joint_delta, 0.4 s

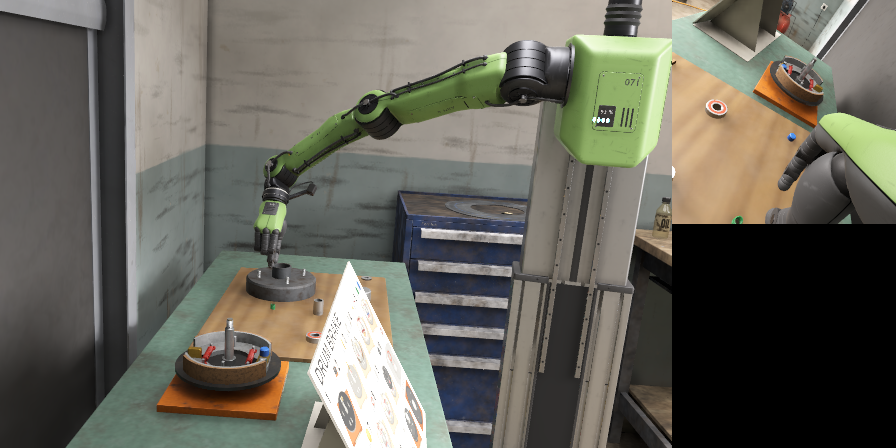R joints -54 65 30 63 62, 49 -690 952, 0 1 -100, 100 6 0, 10, tips 15 29 124, 15 65 125, 6 43 75, -10 40 66. Torso joints 871. Base. Camera 1430 -236 1380, -95 -21 -22, -23 97 6

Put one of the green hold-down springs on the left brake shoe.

R550448533350568501t500500500i500500500m500500500r500500500 B500500500
